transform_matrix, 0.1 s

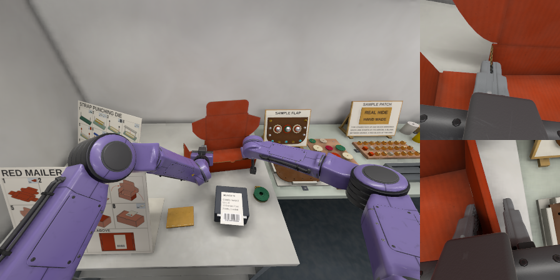R 680 -230 32, 57 -23 -79, -2 -96 27, 35. L 684 9 72, 94 -8 -33, -9 -100 0, 2. Base. Head -2 42. Camera 128 0 630, 74 -3 -67, -4 -100 0
right matrix: 0.820 -0.015 0.572 0.680 0.140 -0.964 -0.226 -0.230 0.555 0.265 -0.788 0.032; gripper: 0.035
left matrix: 0.330 -0.085 0.940 0.684 -0.033 -0.996 -0.079 0.009 0.943 -0.005 -0.332 0.072; gripper: 0.002
base: 0.000 0.000 0.000
head: -0.035 0.738

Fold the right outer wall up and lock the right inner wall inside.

right matrix: 0.819 -0.016 0.573 0.684 0.120 -0.973 -0.198 -0.234 0.561 0.231 -0.795 0.027
left matrix: 0.317 -0.080 0.945 0.687 -0.044 -0.997 -0.070 0.009 0.947 -0.019 -0.320 0.066; gripper: 0.000
